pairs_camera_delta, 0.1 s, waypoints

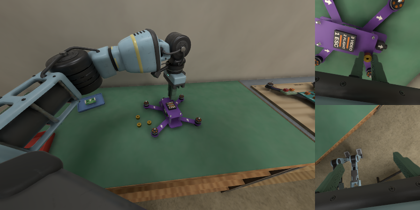R 394 113 137, 0 72 69, 95 22 -24, 110. L 65 -45 490, 0 73 68, -31 -65 70, 17. Base. Head 19 44. Camera 382, 0 -72 -69

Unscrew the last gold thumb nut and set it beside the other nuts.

R: position x=+0 y=+0 z=+0 | L: position x=-1 y=+0 z=+0 rotation rx=-0.3 ry=-40.0 rz=-37.3 grip=-5 | base forward=+0 left=+0 turn_left=+0.0 | head pan=-0.7 tilt=+0.0
